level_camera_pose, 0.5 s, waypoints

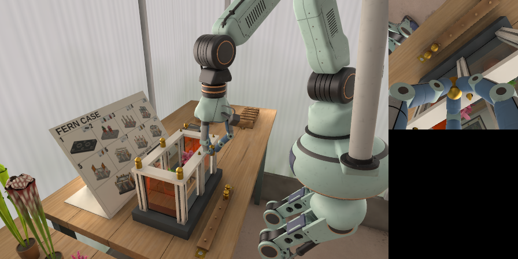R 44 303 536, 0 100 0, -100 0 5, 8, tips 0 -10 144, 11 6 145, -11 7 145. Base. Camera 504, -1 42 91, 100 2 0
R511576384500600500400500505008t500500500i500500500m500500500 B500500500

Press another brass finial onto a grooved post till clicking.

R502570388499600501400499505047t500534472i458476452m542475452
